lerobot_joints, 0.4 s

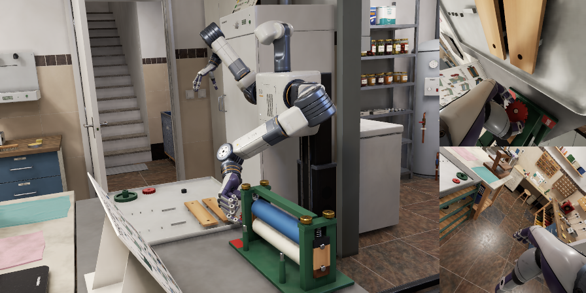R joints 148 15 74 104 68 94 57, 194 -595 380, 0 0 -100, 100 0 0, 96, tips 15 -12 123, 21 106 124, 4 106 125, -13 107 122, -28 104 102. L joints 93 62 -124 109 37 -89 28, 472 489 61, -28 87 -41, -87 -4 50, 26, tips 15 -16 124, 15 -71 125, 6 -45 63, -10 -43 56, -22 -42 51. Torso joints 747. Base. Camera 914 1488 501, -34 -92 -20, -93 36 -6
{"right_j1.pos": 148.1, "right_j2.pos": 15.5, "right_j3.pos": 73.8, "right_j4.pos": 104.0, "right_j5.pos": 67.8, "right_j6.pos": 94.5, "right_j7.pos": 56.7, "right_grip.pos": 100, "right_thumb_x.pos": 14.9, "right_thumb_y.pos": -12.0, "right_thumb_z.pos": 123.1, "right_index_x.pos": 21.1, "right_index_y.pos": 105.6, "right_index_z.pos": 124.2, "right_middle_x.pos": 3.9, "right_middle_y.pos": 106.3, "right_middle_z.pos": 125.3, "right_ring_x.pos": -12.6, "right_ring_y.pos": 106.7, "right_ring_z.pos": 121.6, "right_little_x.pos": -28.1, "right_little_y.pos": 104.4, "right_little_z.pos": 102.2, "left_j1.pos": 93.4, "left_j2.pos": 62.0, "left_j3.pos": -123.8, "left_j4.pos": 108.6, "left_j5.pos": 36.7, "left_j6.pos": -89.2, "left_j7.pos": 27.7, "left_grip.pos": 28, "left_thumb_x.pos": 15.4, "left_thumb_y.pos": -16.2, "left_thumb_z.pos": 124.2, "left_index_x.pos": 14.7, "left_index_y.pos": -70.6, "left_index_z.pos": 125.2, "left_middle_x.pos": 6.1, "left_middle_y.pos": -44.6, "left_middle_z.pos": 62.8, "left_ring_x.pos": -9.7, "left_ring_y.pos": -43.3, "left_ring_z.pos": 55.7, "left_little_x.pos": -21.8, "left_little_y.pos": -41.9, "left_little_z.pos": 51.0, "t1.pos": 747.1, "forward.pos": 0.0, "left.pos": 0.0, "turn_left.pos": 0.0}

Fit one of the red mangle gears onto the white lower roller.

{"right_j1.pos": 148.2, "right_j2.pos": 15.5, "right_j3.pos": 73.8, "right_j4.pos": 104.0, "right_j5.pos": 67.8, "right_j6.pos": 94.5, "right_j7.pos": 56.6, "right_grip.pos": 100, "right_thumb_x.pos": 14.9, "right_thumb_y.pos": -12.0, "right_thumb_z.pos": 123.1, "right_index_x.pos": 21.1, "right_index_y.pos": 105.6, "right_index_z.pos": 124.3, "right_middle_x.pos": 3.9, "right_middle_y.pos": 106.3, "right_middle_z.pos": 125.3, "right_ring_x.pos": -12.6, "right_ring_y.pos": 106.7, "right_ring_z.pos": 121.6, "right_little_x.pos": -28.1, "right_little_y.pos": 104.4, "right_little_z.pos": 102.2, "left_j1.pos": 93.6, "left_j2.pos": 63.5, "left_j3.pos": -123.8, "left_j4.pos": 108.2, "left_j5.pos": 36.0, "left_j6.pos": -88.1, "left_j7.pos": 26.3, "left_grip.pos": 12, "left_thumb_x.pos": 15.3, "left_thumb_y.pos": -34.9, "left_thumb_z.pos": 120.5, "left_index_x.pos": 17.3, "left_index_y.pos": -51.5, "left_index_z.pos": 120.0, "left_middle_x.pos": 6.1, "left_middle_y.pos": -44.4, "left_middle_z.pos": 63.2, "left_ring_x.pos": -10.2, "left_ring_y.pos": -43.0, "left_ring_z.pos": 55.6, "left_little_x.pos": -21.3, "left_little_y.pos": -41.5, "left_little_z.pos": 51.4, "t1.pos": 747.3, "forward.pos": 0.0, "left.pos": 0.0, "turn_left.pos": 0.0}
